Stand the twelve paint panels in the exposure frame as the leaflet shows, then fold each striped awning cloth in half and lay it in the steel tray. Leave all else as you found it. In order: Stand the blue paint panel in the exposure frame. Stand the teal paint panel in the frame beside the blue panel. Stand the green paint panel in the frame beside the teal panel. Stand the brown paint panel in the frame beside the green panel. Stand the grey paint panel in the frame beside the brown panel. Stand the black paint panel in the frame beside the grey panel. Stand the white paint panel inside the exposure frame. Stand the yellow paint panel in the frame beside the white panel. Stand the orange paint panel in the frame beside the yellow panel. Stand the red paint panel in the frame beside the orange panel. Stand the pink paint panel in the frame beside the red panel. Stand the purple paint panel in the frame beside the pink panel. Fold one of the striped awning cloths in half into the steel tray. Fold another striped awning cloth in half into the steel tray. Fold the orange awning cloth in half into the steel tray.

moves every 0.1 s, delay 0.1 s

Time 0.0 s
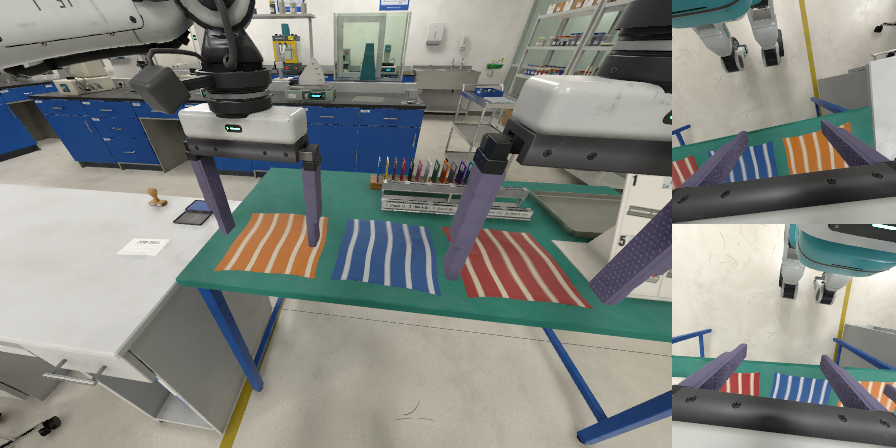C536 R547547291500600500402500520128e608493250 L474557321500600500402500520128e404502296 E512537

hold
E491499
E467497
E433494
E401491
E378488
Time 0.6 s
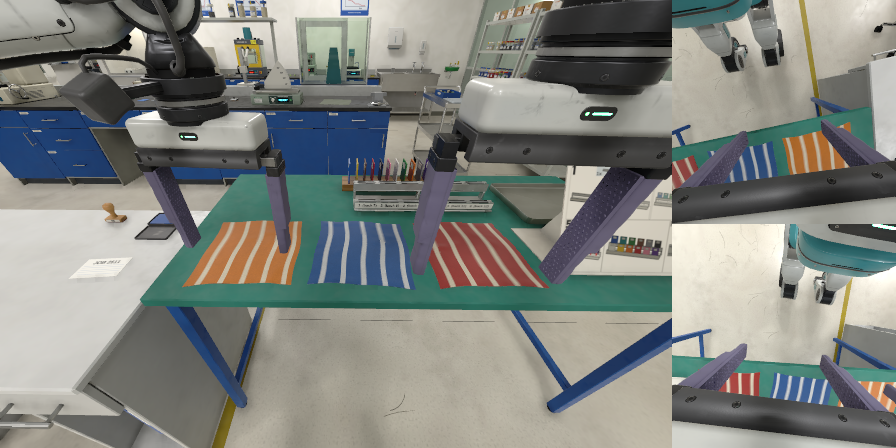C535 R536548298500600500400500503128e603494268 L459557315500600500400500503128e395502279 E502536

E368487
E375488
E396490
E430494
hold
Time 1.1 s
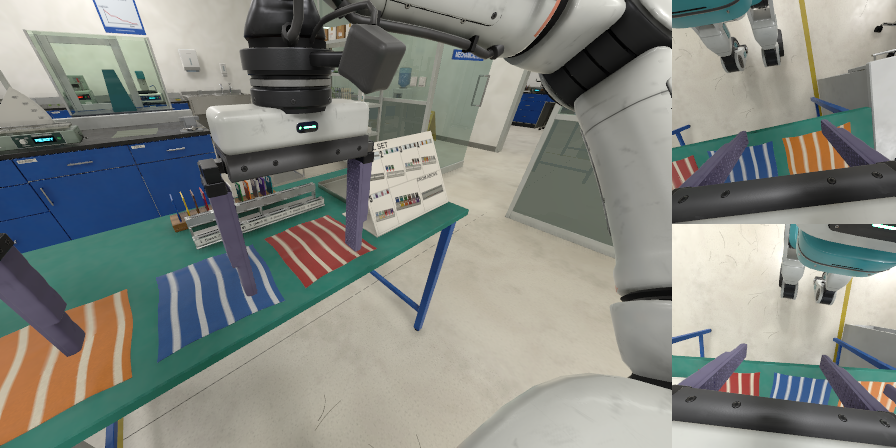C532 R487549306500600500418500442128e559495322 L416558273500600500418500442128e387503205 E465532

hold
hold
hold
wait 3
R500498500 L500498500
R500492500e500492500 L500492500e500492500
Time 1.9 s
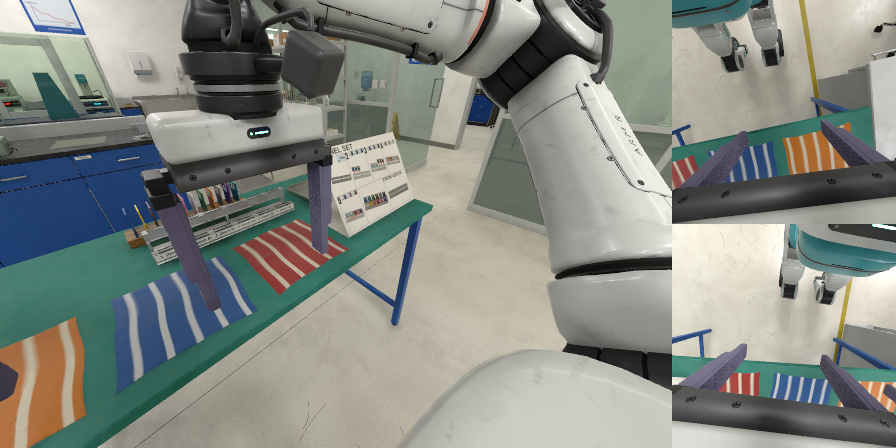C531 R481549304500600500423500436128e551495327 L413558266500600500424500435128e389503195 E460532

R500484500e500483500 L500484500e500483500
R500477500e500478500 L500477500e500478500
R500474500e499477499 L500473500e501477500
R500476500e500478499 L500476500e501478500
R500479500e500480500 L500480500e500480500
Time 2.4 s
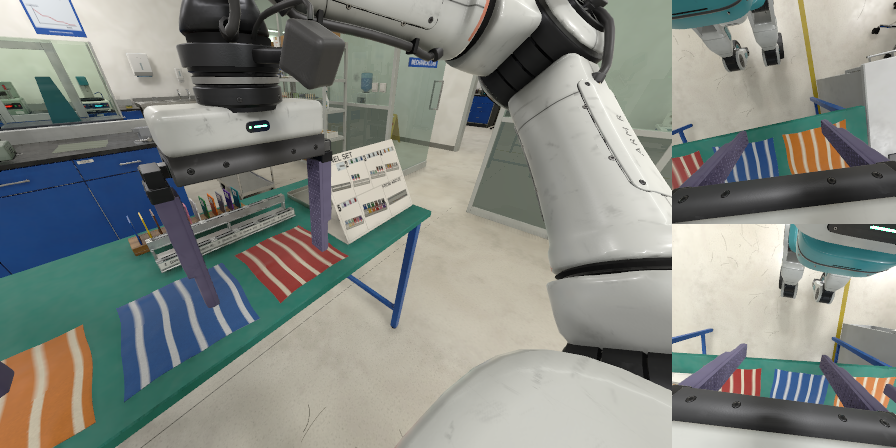C531 R481548304500600500423500436128e551494327 L412557266500600500424500435128e389503195 E460532

R500481500e500481501 L500482500e500481500
R500480500e500480500 L500480500e500480500
R500481500e500480500 L500480500e500480500
R500482500e500480500 L500481500e500481500
R500486500e501482501 L500486500e499482500
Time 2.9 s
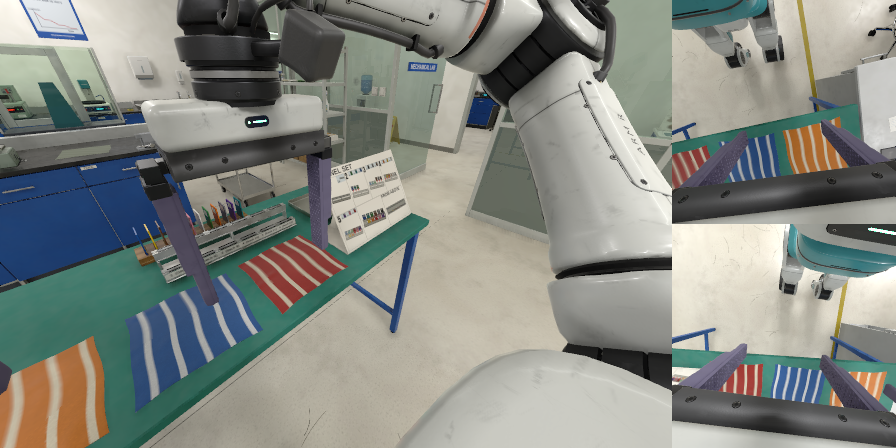C531 R481547304500600500423500436128e551494327 L412556266500600500424500435128e389503195 E460532

R500493500e501488502 L500493500e499489500
hold
hold
R500499500
L500499500
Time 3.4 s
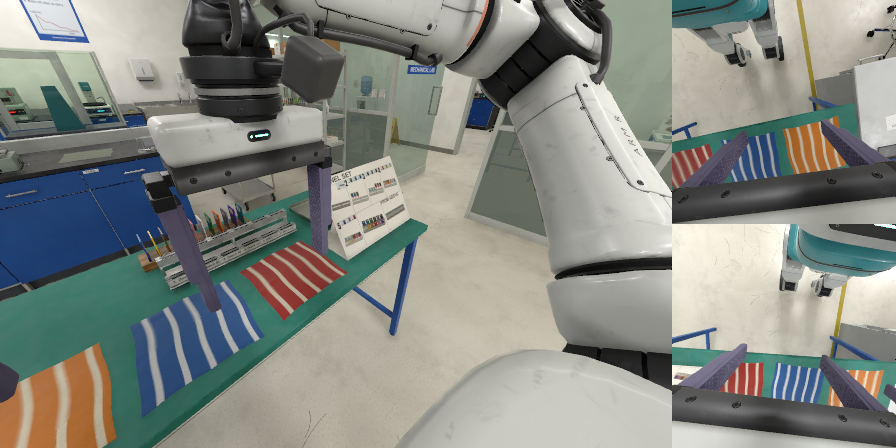C531 R481550304500600500423500436128e551495327 L413559266500600500424500435128e389503195 E460532

hold
B500500494
B500500482
B500500468
R501500501 L501500501 B500500455
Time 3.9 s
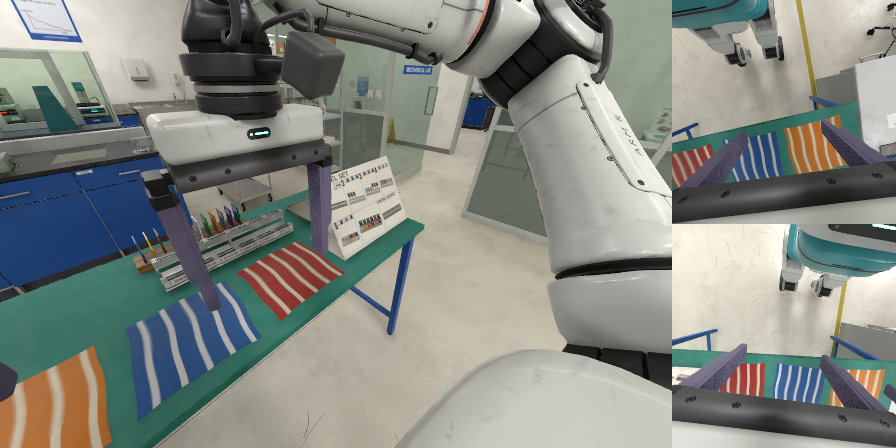C531 R481549304500600500423500436128e551495327 L413558266500600500424501435128e389503195 E460532

L501500501 B500500444
R501500500 L501500501 B500500435
R501500500 B500500430
B500500428
B500500429
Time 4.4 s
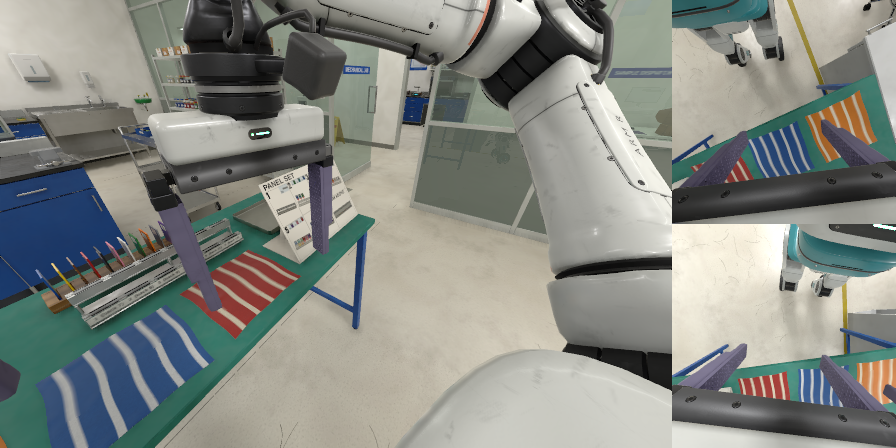C531 R481549304500600500423500436128e551495327 L413559266500600500424500435128e389503196 E460532

B500500433
B500500440
B500500450
B500500462
B500500475
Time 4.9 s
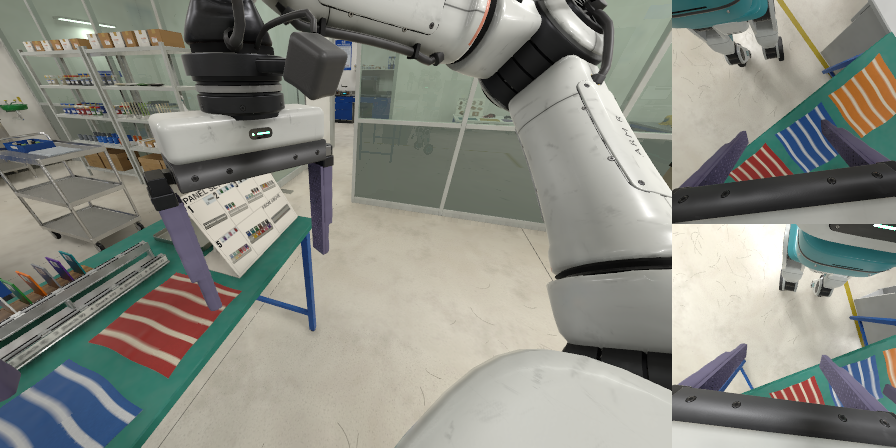C531 R481549304500600500423500436128e551495327 L413558266500600500424500435128e389503196 E460532

L499500499 B500500489
R499500499 B506500498
B518500501
B532500501
B544500500
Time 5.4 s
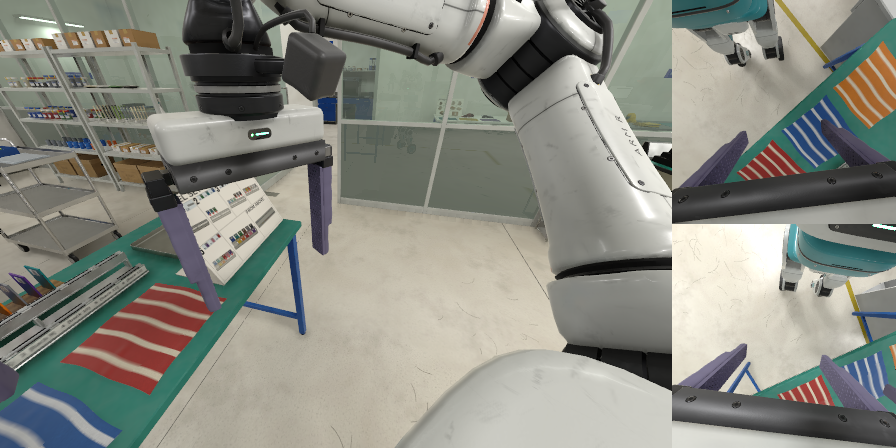C531 R481549304500600501423500436128e551495328 L412558266500600501424500435128e388503196 E460532

B553500499
R499500501 B559500499
B561500500
B560500500
B555500500
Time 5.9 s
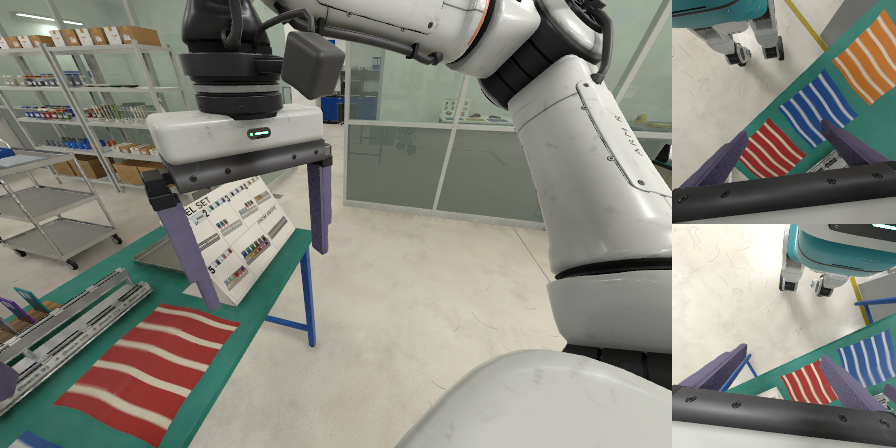C531 R481549304500600500423500436128e551495327 L413558266500600500424500435128e389503195 E460532

B547500500
B537500500
B524500500
B511500500
hold
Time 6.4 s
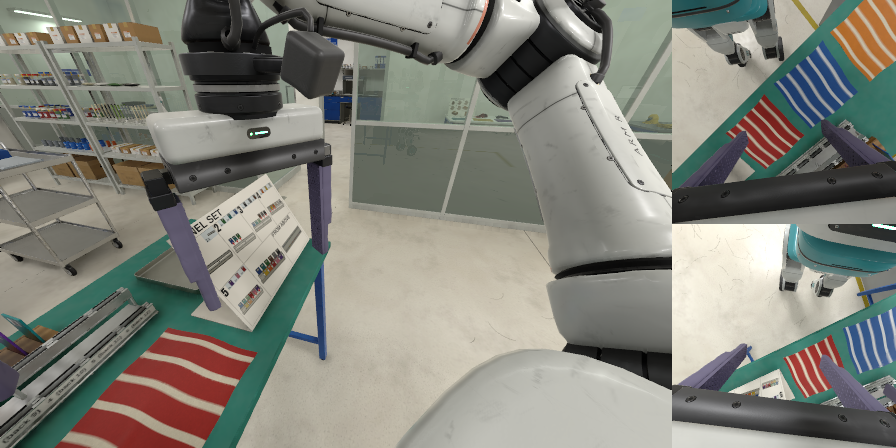C532 R481549304500600500423500436128e551495327 L413559266501600500424500435128e389503195 E460532

hold
hold
hold
hold
hold
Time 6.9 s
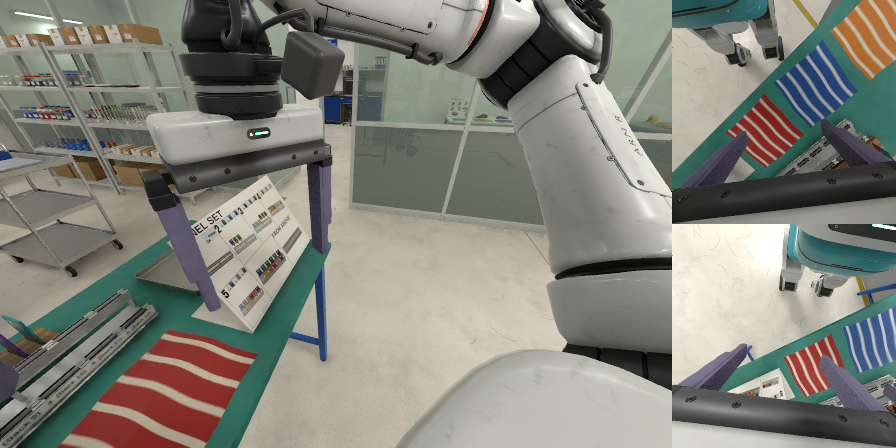C531 R481549304500600500423500436128e551495327 L413559266500600500424500435128e389503195 E460532

E501500
E513501
E539505
E572510
E603515
E625519
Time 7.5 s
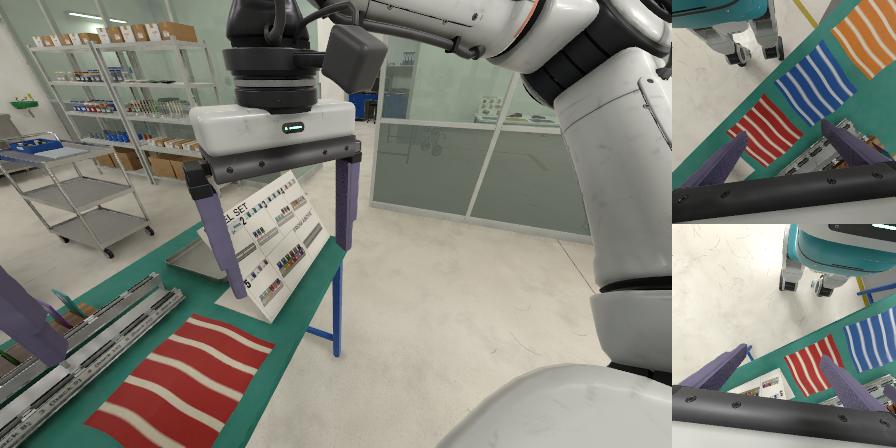C532 R491549306500600500415500447128e564495319 L418558278500600500415500447128e385503211 E468533

E634520
E629519
E609516
E577511
hold
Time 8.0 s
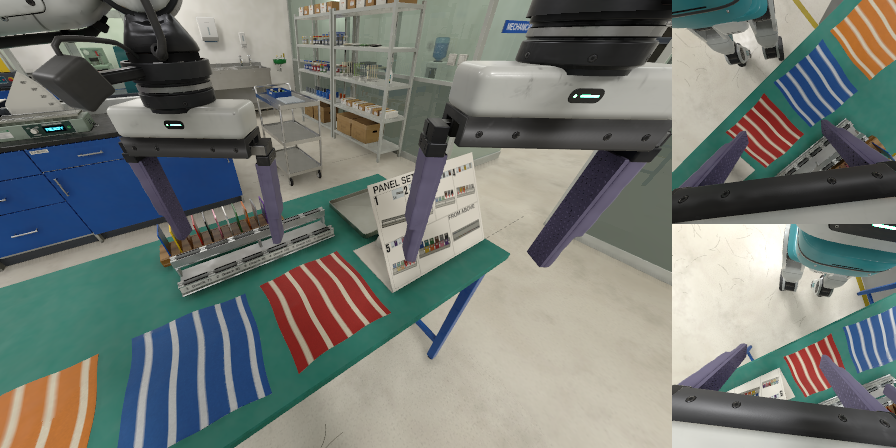C538 R541547296500600500401500511128e606493260 L466556319500600500401500511128e399501287 E507539

hold
hold
hold
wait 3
B500500501
B500500505
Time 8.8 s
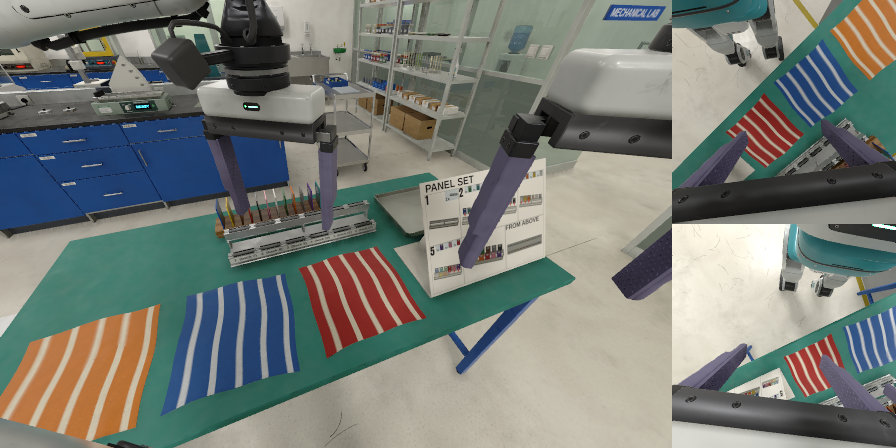C539 R550546289500600500403500526128e609492244 L479556323500600500403500526128e408501302 E515540

B501500512
B502500519
B503500525
B504500531
L499500500 B504500538
